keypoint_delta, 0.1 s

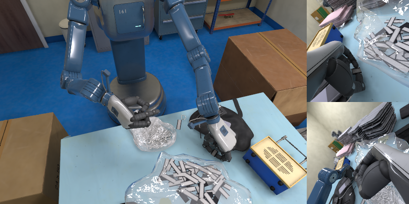R 3 646 485, 93 29 22, 20 9 -98, 0, tips 30 63 114, 25 67 177, 9 62 106, -14 57 94, -32 55 84. L 284 879 402, -6 100 -6, -72 0 69, 11, tips 24 -44 155, 25 -88 157, 9 -64 89, -14 -61 80, -32 -59 72. Camera 1628, -1 77 64, 100 1 0

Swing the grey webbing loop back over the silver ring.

R500500499500500501500500501t501501500i500501501m500500500r500500500l500500500 L500501501498500502504500496t500501500i500499500m500500501r500500501l500500500
